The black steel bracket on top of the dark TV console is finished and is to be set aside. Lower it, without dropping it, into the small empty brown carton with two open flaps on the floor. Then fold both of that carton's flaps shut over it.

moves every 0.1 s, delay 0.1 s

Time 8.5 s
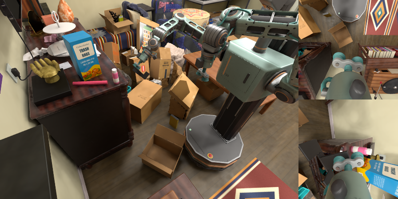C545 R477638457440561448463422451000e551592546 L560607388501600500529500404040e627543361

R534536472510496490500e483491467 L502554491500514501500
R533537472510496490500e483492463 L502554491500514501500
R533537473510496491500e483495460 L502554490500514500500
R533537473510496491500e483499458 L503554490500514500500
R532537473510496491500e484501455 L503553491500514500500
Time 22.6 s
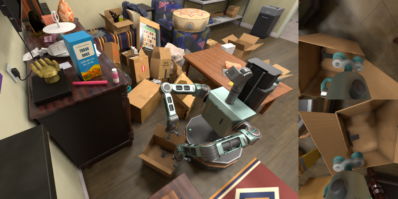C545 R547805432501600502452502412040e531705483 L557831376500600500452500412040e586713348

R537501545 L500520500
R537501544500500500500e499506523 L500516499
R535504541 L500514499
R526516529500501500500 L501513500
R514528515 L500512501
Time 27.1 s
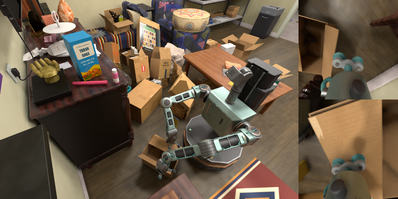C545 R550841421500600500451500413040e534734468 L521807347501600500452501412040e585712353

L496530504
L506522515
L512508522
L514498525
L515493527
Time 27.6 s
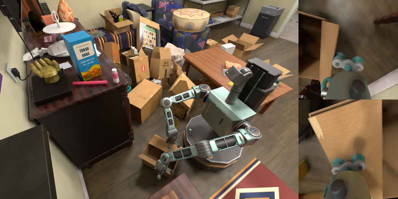C545 R550841421500600500451500413040e534734468 L520818351500600500452500412040e583721356

L516494528e502482497
L515496528e502487497
L515498528
L515502528
L515505528
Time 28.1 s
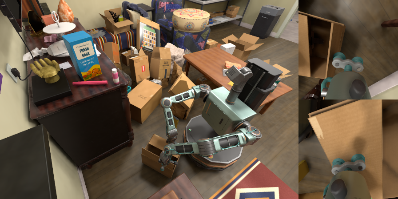C545 R550841421500600500451500413040e534734468 L528815366500600500452500412040e584712355

L515509527
L514513526
L513517525
L512519522
L511522519
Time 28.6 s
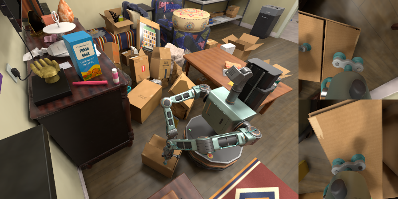C545 R550841421500600500451500413040e534734468 L536821380500600500452500412040e583712358

L510524518
L508526515
L506527511
L504526508
L503524506
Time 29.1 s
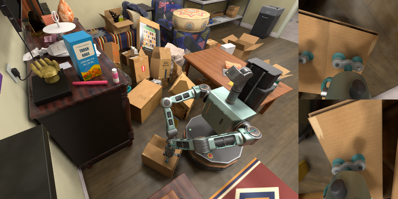C545 R550841421500600500451500413040e534734468 L540835388500600500452500412040e582722363

L502521503
R500502501 L501517501
R500494501 L500510500
R500484501 L500503500
R500473500 L500495500
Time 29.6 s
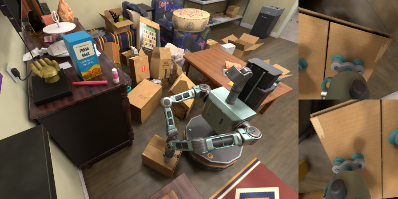C545 R550839421500600500451500413040e534733468 L541842389500600500452500412040e581729366

R500466499 L500484500e500488494
R500462499 L500473500e500480491
R500462500 L500466499
R499469500 L500462500
R500479500 L500463500
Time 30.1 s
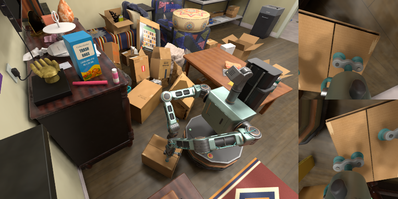C545 R550821421500600500451500413040e532720471 L541830389500600500452500412040e582721362

R500490500 L500470500
L500479500
L500489500
R500500500
hold
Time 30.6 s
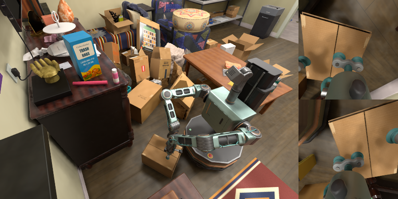C545 R550817421500600500451500413040e532715472 L541818389500600500452500412040e583709360

hold
hold
hold
hold
R500501500
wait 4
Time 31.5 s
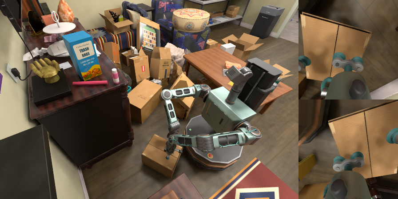C545 R550817421500600500451500413040e532715472 L541818389500600500452500412040e583709360

hold
hold
hold
hold
hold
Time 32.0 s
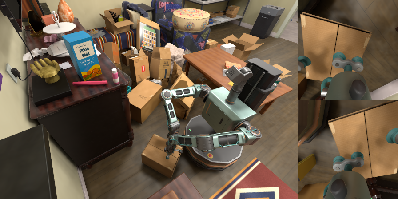C545 R550817421500600500451500413040e532715472 L541818389500600500452500412040e583709360

done
